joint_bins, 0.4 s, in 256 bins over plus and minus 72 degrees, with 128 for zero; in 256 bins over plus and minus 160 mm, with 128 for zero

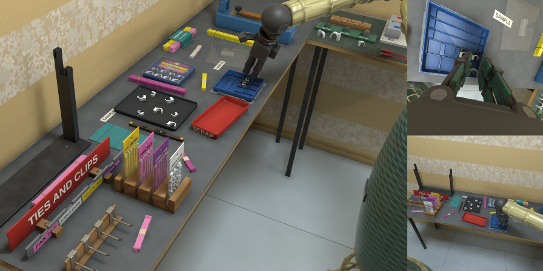R joints 154 68 31 128 -96 -85 -126, 598 -448 72, 24 -32 -92, -10 -95 30, 26. Torso joints 431. Base. Camera 343 949 841, 22 -77 -60, -94 -33 8

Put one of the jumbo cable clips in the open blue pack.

128 130 125 130 124 129 124 45 128 128 128 128
